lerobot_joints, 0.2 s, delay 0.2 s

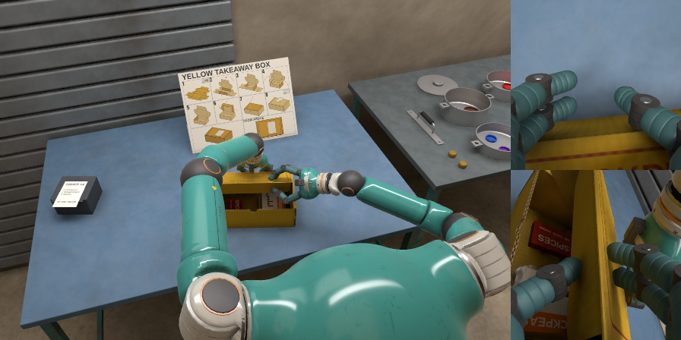R joints 49 42 -39 107 52 -33 43, 556 1 150, 55 76 -35, 68 -16 72, 19, tips 0 -19 143, 12 16 144, -12 20 145. L joints 106 23 -112 49 100 -39 121, 712 28 73, 48 -13 -87, -36 -93 -6, 29, tips 0 23 145, 12 -22 147, -12 -23 147. Torso joints 459. Base. Camera -307 228 1029, 72 -14 -68, -22 -98 -3
{"right_j1.pos": 48.6, "right_j2.pos": 41.6, "right_j3.pos": -38.7, "right_j4.pos": 107.0, "right_j5.pos": 51.7, "right_j6.pos": -33.0, "right_j7.pos": 42.8, "right_grip.pos": 15, "right_thumb_x.pos": 0.0, "right_thumb_y.pos": -18.6, "right_thumb_z.pos": 143.1, "right_index_x.pos": 11.5, "right_index_y.pos": 15.9, "right_index_z.pos": 144.0, "right_middle_x.pos": -11.5, "right_middle_y.pos": 19.6, "right_middle_z.pos": 145.1, "left_j1.pos": 106.3, "left_j2.pos": 22.9, "left_j3.pos": -111.8, "left_j4.pos": 48.8, "left_j5.pos": 99.7, "left_j6.pos": -38.6, "left_j7.pos": 120.5, "left_grip.pos": 23, "left_thumb_x.pos": 0.0, "left_thumb_y.pos": 23.3, "left_thumb_z.pos": 145.0, "left_index_x.pos": 11.5, "left_index_y.pos": -22.5, "left_index_z.pos": 146.8, "left_middle_x.pos": -11.5, "left_middle_y.pos": -22.6, "left_middle_z.pos": 146.7, "t1.pos": 458.8, "forward.pos": 0.0, "left.pos": 0.0, "turn_left.pos": 0.0}

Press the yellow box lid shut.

{"right_j1.pos": 48.0, "right_j2.pos": 42.5, "right_j3.pos": -39.7, "right_j4.pos": 106.7, "right_j5.pos": 52.8, "right_j6.pos": -30.9, "right_j7.pos": 40.5, "right_grip.pos": 16, "right_thumb_x.pos": 0.0, "right_thumb_y.pos": -19.2, "right_thumb_z.pos": 144.2, "right_index_x.pos": 11.5, "right_index_y.pos": 16.5, "right_index_z.pos": 143.6, "right_middle_x.pos": -11.5, "right_middle_y.pos": 19.8, "right_middle_z.pos": 145.1, "left_j1.pos": 107.9, "left_j2.pos": 24.5, "left_j3.pos": -111.7, "left_j4.pos": 50.0, "left_j5.pos": 100.9, "left_j6.pos": -39.4, "left_j7.pos": 119.1, "left_grip.pos": 23, "left_thumb_x.pos": 0.0, "left_thumb_y.pos": 24.1, "left_thumb_z.pos": 145.1, "left_index_x.pos": 11.5, "left_index_y.pos": -23.0, "left_index_z.pos": 146.8, "left_middle_x.pos": -11.5, "left_middle_y.pos": -22.7, "left_middle_z.pos": 146.6, "t1.pos": 458.8, "forward.pos": -0.1, "left.pos": 0.0, "turn_left.pos": 0.0}
